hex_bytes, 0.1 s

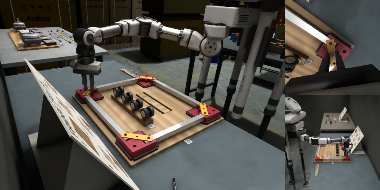R -226 373 793, 0 100 0, -99 0 11, 19. Base. Camera 420, 2 45 89, 100 -5 0

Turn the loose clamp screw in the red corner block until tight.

8018018047FF80080FC6D800800800
